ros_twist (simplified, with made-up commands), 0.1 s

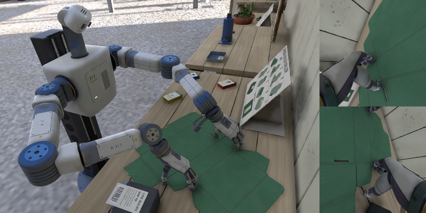R 616 -256 20, 4 -33 -94, 93 36 -9, 80, tips 15 -1 125, 21 94 126, 4 94 125, -12 95 122, -28 96 107. L 740 16 20, 0 34 -94, -97 23 8, 80, tips 15 0 125, 21 -95 126, 4 -95 125, -12 -95 122, -28 -95 107. Base. Camera 793 -682 688, -38 72 -58, 91 41 -7

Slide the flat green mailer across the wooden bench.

right_twist: {linear: {x: -0.081, y: 0.017, z: 0.003}, angular: {x: -0.01, y: -0.06, z: 0.15}}
right_gripper: {position: 0.080}
right_thumb: {thumb_x: 0.000, thumb_y: 0.000, thumb_z: 0.000}
right_index: {index_x: 0.000, index_y: 0.000, index_z: 0.000}
right_middle: {middle_x: 0.000, middle_y: 0.000, middle_z: 0.000}
right_ring: {ring_x: 0.000, ring_y: 0.000, ring_z: 0.000}
right_little: {little_x: 0.000, little_y: 0.000, little_z: 0.000}
left_twist: {linear: {x: -0.094, y: 0.011, z: 0.002}, angular: {x: 0.00, y: 0.00, z: -0.08}}
left_gripper: {position: 0.080}
left_thumb: {thumb_x: 0.000, thumb_y: 0.000, thumb_z: 0.000}
left_index: {index_x: 0.000, index_y: 0.000, index_z: 0.000}
left_middle: {middle_x: 0.000, middle_y: 0.000, middle_z: 0.000}
left_ring: {ring_x: 0.000, ring_y: 0.000, ring_z: 0.000}
left_little: {little_x: 0.000, little_y: 0.000, little_z: 0.000}
cmd_vel: {linear: {x: 0.000, y: 0.000}, angular: {z: 0.00}}
